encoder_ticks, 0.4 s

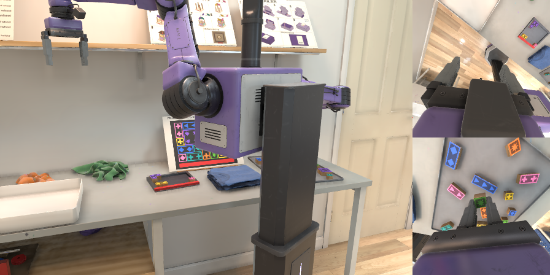R joints 109 114 58 101 52 91 -42, 300 -610 109, 0 -1 -100, 9 -100 1, 24. L joints 159 -16 -48 83 63 -114 -6, 442 408 539, 0 0 -100, 0 -100 0, 94. Torso joints 830. Base. Camera -539 753 526, 70 -67 -23, -69 -72 0
3283,3346,2706,3193,2639,3084,1566,24,3856,1871,1498,2996,2768,754,1982,94,830,0,0,2048

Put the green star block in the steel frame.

3282,3287,2653,3379,2604,3076,1676,18,3856,1871,1498,2997,2768,754,1982,94,830,0,0,2048
